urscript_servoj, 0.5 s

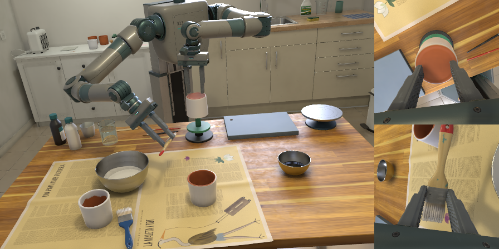R joints 2 63 1 109 -103 58 57, 593 -460 142, 59 37 -71, -45 -59 -68, 39. L joints 89 -10 -86 95 -91 94 54, 432 -203 235, 0 0 -100, -78 -63 0, 52. Torso joints 708. Base. Camera 1591 -987 731, -77 48 -43, 56 82 -9
servoj([0.0336, 1.1012, 0.0094, 1.9014, -1.7893, 1.0100, 0.9963]) # right
rq_move(178) # right
servoj([1.5540, -0.1741, -1.4954, 1.6655, -1.5824, 1.6436, 0.9437]) # left
rq_move(151) # left
set_torso([0.708])
set_base([0.000, 0.000, 0.0000])

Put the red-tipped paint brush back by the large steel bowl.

servoj([0.6346, 0.9853, -0.3196, 1.5060, -1.9164, 1.5271, 0.7695]) # right
rq_move(255) # right
servoj([1.5549, -0.1757, -1.4976, 1.6675, -1.5848, 1.6433, 0.8792]) # left
set_base([0.000, 0.000, 0.0001])
